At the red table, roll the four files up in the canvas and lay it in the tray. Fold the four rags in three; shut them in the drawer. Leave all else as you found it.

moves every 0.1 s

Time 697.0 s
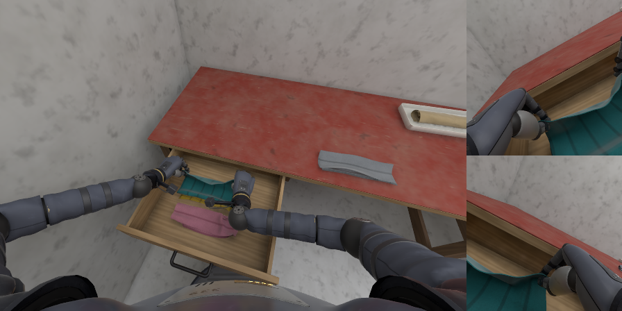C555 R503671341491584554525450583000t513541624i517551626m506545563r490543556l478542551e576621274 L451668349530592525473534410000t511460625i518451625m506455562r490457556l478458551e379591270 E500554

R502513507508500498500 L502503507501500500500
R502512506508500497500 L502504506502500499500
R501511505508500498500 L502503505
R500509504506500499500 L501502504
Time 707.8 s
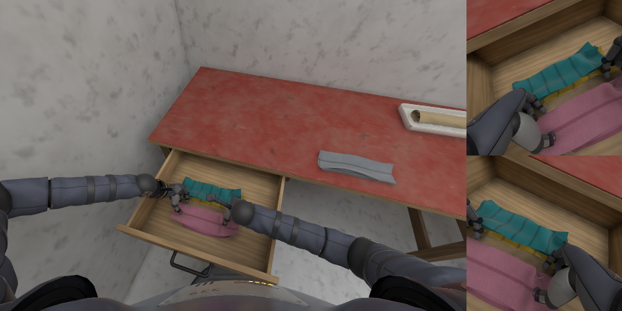C555 R492683306464590476527534590024t515520624i515574625m506543574r490541566l479539560e578625263 L449683317517590459473465410025t515481624i515426625m507456574r490459566l479461559e381582280 E500554

R498501493 L498500493
R497500491 L498501491
R497500490 L498501491
R497501490 L497501492
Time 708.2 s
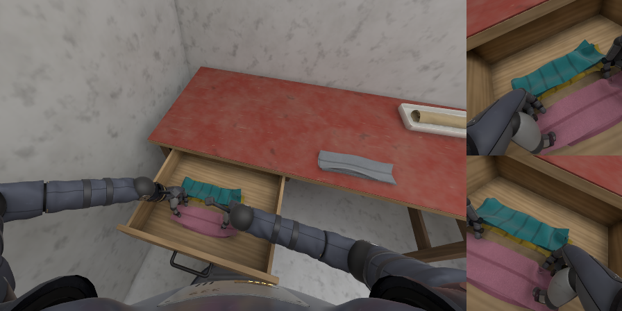C555 R491683302464590476527534590024t515520624i515574625m506543574r490541566l479539560e578626261 L449683314517590459473465410025t515481624i515426625m507456574r490459566l479461559e379582278 E500554

R497501490 L497501491
R497501490 L498500491
R497501490 L497500491
R497501490 L497501491
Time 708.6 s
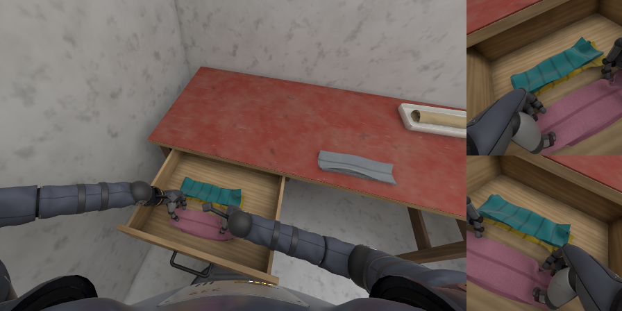C555 R490683298464590476527534590024t515520624i515574625m506543574r490541566l479539560e577627259 L447683310517590459473465410025t515481624i515426625m507456574r490459566l479461559e377582275 E500554

R497501490 L498501491
R497500491 L498501491
R497500491 L497501491
R497501491 L497501491
